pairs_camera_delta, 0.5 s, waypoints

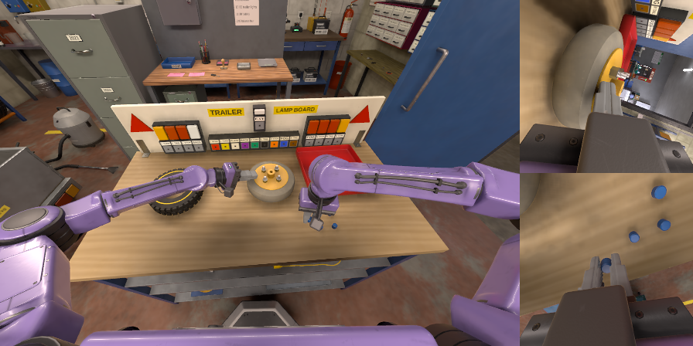R 156 142 541, 0 67 74, 99 12 -10, 15. L -25 8 664, 85 -5 53, 33 -73 -60, 0. Base. Head -1 48. Camera 569, 0 -67 -74

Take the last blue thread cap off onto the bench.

R: position x=+1 y=+41 z=+44 rotation rx=-0.1 ry=+0.0 rz=-0.1 grip=-15 | L: position x=+0 y=+6 z=+7 rotation rx=-0.6 ry=-0.6 rz=+0.7 | base forward=+0 left=+0 turn_left=+0.0
